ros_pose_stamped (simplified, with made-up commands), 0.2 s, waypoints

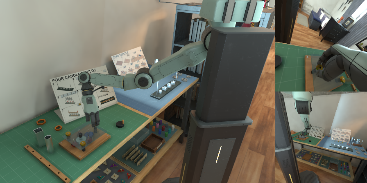R 146 607 92, 0 0 -100, -98 -18 0, 17, tips 19 38 148, 31 74 150, 8 73 150, -13 52 68. Base. Camera -835 509 821, 87 -13 -47, -14 -99 3
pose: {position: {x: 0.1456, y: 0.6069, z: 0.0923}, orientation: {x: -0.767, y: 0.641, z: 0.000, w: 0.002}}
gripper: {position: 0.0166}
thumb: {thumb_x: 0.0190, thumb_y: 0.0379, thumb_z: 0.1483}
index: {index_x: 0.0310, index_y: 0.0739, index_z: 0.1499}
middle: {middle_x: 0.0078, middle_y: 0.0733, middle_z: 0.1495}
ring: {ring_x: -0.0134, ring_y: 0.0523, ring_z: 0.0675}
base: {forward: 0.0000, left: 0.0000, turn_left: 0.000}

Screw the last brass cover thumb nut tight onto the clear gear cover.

pose: {position: {x: 0.1458, y: 0.6061, z: 0.0861}, orientation: {x: -0.769, y: 0.640, z: 0.003, w: 0.004}}
gripper: {position: 0.0013}
thumb: {thumb_x: 0.0217, thumb_y: 0.0599, thumb_z: 0.1412}
index: {index_x: 0.0286, index_y: 0.0616, index_z: 0.1456}
middle: {middle_x: 0.0080, middle_y: 0.0638, middle_z: 0.1455}
ring: {ring_x: -0.0134, ring_y: 0.0519, ring_z: 0.0670}
base: {forward: 0.0000, left: 0.0000, turn_left: 0.001}
